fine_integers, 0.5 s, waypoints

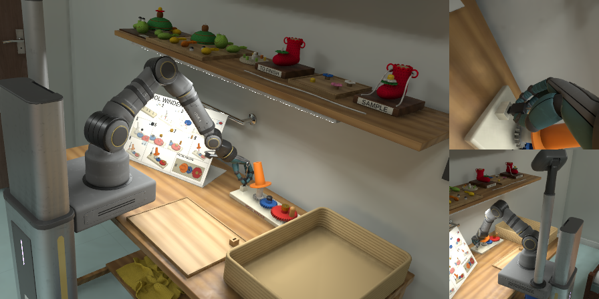R 548 -163 63, -1 -42 -91, 98 -19 8, 8, tips 11 30 103, 21 54 105, 4 47 103. Base. Camera -587 -1003 811, 70 59 -41, 67 -73 10
54839,-16333,6283,21582,17544,-3997,770,1111,3008,10302,2101,5356,10532,405,4718,10290,0,0,0

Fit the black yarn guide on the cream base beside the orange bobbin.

54758,-16371,5665,21756,17545,-3843,0,1477,4364,9813,1872,4190,10149,531,4509,10245,-16,1,-1
